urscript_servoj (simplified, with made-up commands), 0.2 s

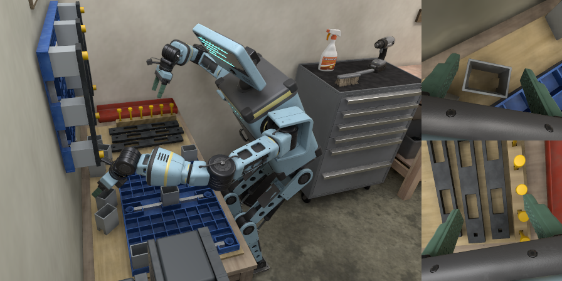R joints 146 77 -90 125 -86 90 44, 456 -351 227, 38 4 -92, 9 -100 -1, 80. L joints 115 26 -75 53 -91 61 -18, 770 178 123, 46 -41 -79, -67 -75 0, 81. Torso joints 347. Base. Camera 738 1171 974, -30 -77 -56, -94 33 5
right: servoj([2.5542, 1.3354, -1.5761, 2.1769, -1.5080, 1.5680, 0.7627])
right: rq_move(71)
left: servoj([2.0156, 0.4462, -1.3013, 0.9188, -1.5823, 1.0614, -0.3207])
left: rq_move(68)
set_torso([0.347])
set_base([0.000, 0.000, 0.0000])

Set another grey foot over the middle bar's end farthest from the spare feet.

left: servoj([1.9858, 0.4499, -1.3052, 0.9238, -1.5901, 1.0339, -0.3255])
set_base([0.000, 0.000, -0.0004])
